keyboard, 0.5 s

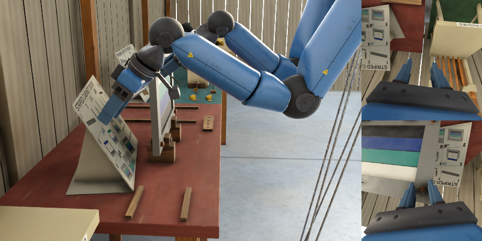R -57 229 1225, -74 62 27, -9 31 -95, 34. L -165 268 903, -60 79 12, -22 -2 -98, 48. Base. Camera 555, 0 30 95, 100 1 0

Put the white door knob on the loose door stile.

R> d33 r13 s5
